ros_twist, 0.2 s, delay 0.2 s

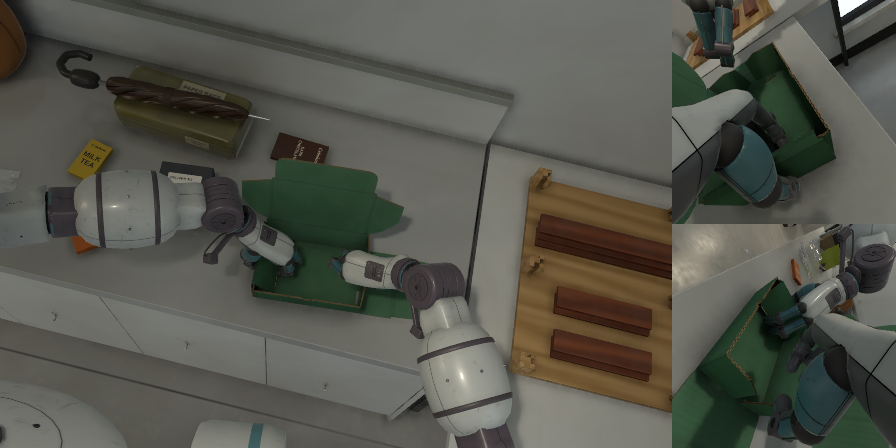R 533 -367 101, 51 -4 -86, 11 99 2, 19, tips 24 31 133, 25 86 135, 9 54 93. L 534 -161 27, 0 11 -99, 4 99 11, 38, tips 21 -30 153, 30 -88 154, 5 -88 154. Base. Camera 31 -229 1342, 43 -5 -90, 7 -99 9

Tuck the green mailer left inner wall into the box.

right_twist: {linear: {x: 0.000, y: 0.000, z: 0.000}, angular: {x: 0.00, y: 0.00, z: 0.00}}
right_gripper: {position: 0.019}
right_thumb: {thumb_x: 0.000, thumb_y: 0.000, thumb_z: 0.000}
right_index: {index_x: 0.000, index_y: 0.000, index_z: 0.000}
right_middle: {middle_x: 0.000, middle_y: 0.000, middle_z: 0.000}
left_twist: {linear: {x: 0.000, y: 0.000, z: 0.000}, angular: {x: 0.00, y: 0.00, z: 0.00}}
left_gripper: {position: 0.023}
left_thumb: {thumb_x: 0.000, thumb_y: 0.000, thumb_z: 0.000}
left_index: {index_x: 0.000, index_y: 0.000, index_z: 0.000}
left_middle: {middle_x: 0.000, middle_y: 0.000, middle_z: 0.000}
cmd_vel: {linear: {x: 0.000, y: 0.000}, angular: {z: 0.00}}
